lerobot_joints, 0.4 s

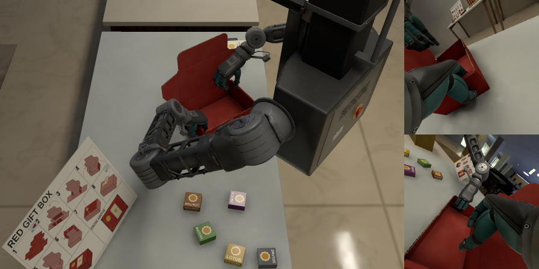R joints 32 62 -57 112 90 -42 -45, 433 -166 152, 5 14 -99, 27 95 15, 33, tips 15 -3 125, 20 43 115, 5 47 111, -11 46 109. L joints 51 28 -87 82 94 -46 -66, 428 0 35, 2 -5 -100, 24 97 -5, 3, tips 16 -38 123, 22 -56 125, 4 -57 125, -12 -59 120. Torso joints 451. Base. Camera -321 872 1416, 41 -49 -77, -76 -65 1
{"right_j1.pos": 31.8, "right_j2.pos": 61.9, "right_j3.pos": -57.2, "right_j4.pos": 112.0, "right_j5.pos": 89.8, "right_j6.pos": -42.3, "right_j7.pos": -44.6, "right_grip.pos": 34, "right_thumb_x.pos": 15.5, "right_thumb_y.pos": -2.6, "right_thumb_z.pos": 124.6, "right_index_x.pos": 20.2, "right_index_y.pos": 43.0, "right_index_z.pos": 115.1, "right_middle_x.pos": 4.8, "right_middle_y.pos": 47.0, "right_middle_z.pos": 110.8, "right_ring_x.pos": -11.4, "right_ring_y.pos": 45.8, "right_ring_z.pos": 109.0, "left_j1.pos": 50.8, "left_j2.pos": 28.2, "left_j3.pos": -86.7, "left_j4.pos": 82.4, "left_j5.pos": 94.0, "left_j6.pos": -46.1, "left_j7.pos": -66.2, "left_grip.pos": 3, "left_thumb_x.pos": 15.5, "left_thumb_y.pos": -38.0, "left_thumb_z.pos": 122.8, "left_index_x.pos": 21.5, "left_index_y.pos": -55.9, "left_index_z.pos": 125.1, "left_middle_x.pos": 4.2, "left_middle_y.pos": -56.6, "left_middle_z.pos": 124.7, "left_ring_x.pos": -12.2, "left_ring_y.pos": -58.9, "left_ring_z.pos": 120.5, "t1.pos": 451.1, "forward.pos": 0.0, "left.pos": 0.0, "turn_left.pos": 0.0}

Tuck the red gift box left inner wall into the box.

{"right_j1.pos": 33.8, "right_j2.pos": 56.1, "right_j3.pos": -58.5, "right_j4.pos": 108.8, "right_j5.pos": 85.5, "right_j6.pos": -43.5, "right_j7.pos": -41.4, "right_grip.pos": 22, "right_thumb_x.pos": 15.5, "right_thumb_y.pos": -2.9, "right_thumb_z.pos": 124.3, "right_index_x.pos": 18.8, "right_index_y.pos": 31.9, "right_index_z.pos": 105.7, "right_middle_x.pos": 5.4, "right_middle_y.pos": 33.2, "right_middle_z.pos": 95.6, "right_ring_x.pos": -9.5, "right_ring_y.pos": 31.2, "right_ring_z.pos": 93.9, "left_j1.pos": 50.7, "left_j2.pos": 28.3, "left_j3.pos": -86.8, "left_j4.pos": 82.4, "left_j5.pos": 94.0, "left_j6.pos": -46.1, "left_j7.pos": -66.3, "left_grip.pos": 0, "left_thumb_x.pos": 18.3, "left_thumb_y.pos": -64.3, "left_thumb_z.pos": 110.4, "left_index_x.pos": 19.5, "left_index_y.pos": -35.8, "left_index_z.pos": 115.1, "left_middle_x.pos": 4.6, "left_middle_y.pos": -46.2, "left_middle_z.pos": 119.4, "left_ring_x.pos": -12.2, "left_ring_y.pos": -55.2, "left_ring_z.pos": 119.7, "t1.pos": 450.9, "forward.pos": 0.0, "left.pos": 0.0, "turn_left.pos": 0.0}
